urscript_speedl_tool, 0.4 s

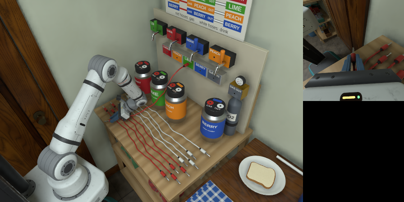R -319 933 885, -81 58 -10, -12 1 99, 15. Base. Camera 966, -6 67 74, 100 9 0

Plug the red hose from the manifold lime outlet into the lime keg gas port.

speedl(in_tool([0.215, 0.000, -0.139, 0.02, -0.35, 0.36]), a=5)
rq_move(254)
set_base([0.000, 0.000, 0.000])
